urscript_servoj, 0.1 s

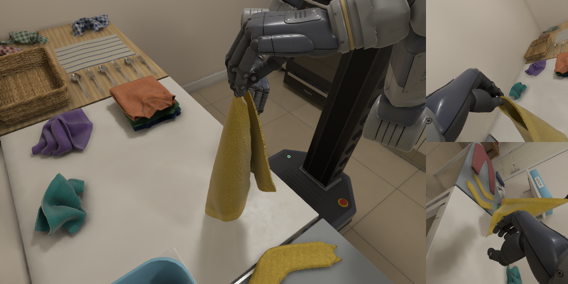R joints 15 31 -44 112 31 -77 -33, 475 20 958, 46 5 -89, 29 93 20, 34, tips 15 23 124, 21 71 125, 4 71 125, -13 72 122, -28 74 110. L joints 19 72 -7 75 56 -95 -26, 620 167 1188, 29 -31 -90, -63 65 -43, 0, tips 16 -41 125, 21 -54 127, 4 -48 124, -12 -47 121, -28 -49 109. Torso joints 558. Base. Camera 853 434 1415, -39 -58 -71, -83 56 0
servoj([0.2576, 0.5391, -0.7758, 1.9602, 0.5386, -1.3511, -0.5727]) # right
rq_move(166) # right
set_thumb([0.015, 0.023, 0.124]) # right
set_index([0.021, 0.071, 0.125]) # right
set_middle([0.004, 0.071, 0.125]) # right
set_ring([-0.013, 0.072, 0.122]) # right
set_little([-0.028, 0.074, 0.110]) # right
servoj([0.3234, 1.2625, -0.1208, 1.3028, 0.9859, -1.6561, -0.4530]) # left
rq_move(255) # left
set_thumb([0.016, -0.041, 0.125]) # left
set_index([0.021, -0.054, 0.127]) # left
set_middle([0.004, -0.048, 0.124]) # left
set_ring([-0.012, -0.047, 0.121]) # left
set_little([-0.028, -0.049, 0.109]) # left
set_torso([0.558])
set_base([0.000, 0.000, 0.0000])

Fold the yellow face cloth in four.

servoj([0.2231, 0.5751, -0.7798, 1.9377, 0.5406, -1.3454, -0.5646]) # right
servoj([0.3119, 1.2353, -0.1539, 1.3958, 0.8707, -1.6188, -0.3169]) # left
set_thumb([0.022, -0.088, 0.096]) # left
set_index([0.018, -0.024, 0.112]) # left
set_middle([0.005, -0.038, 0.118]) # left
set_base([0.000, 0.000, 0.0001])
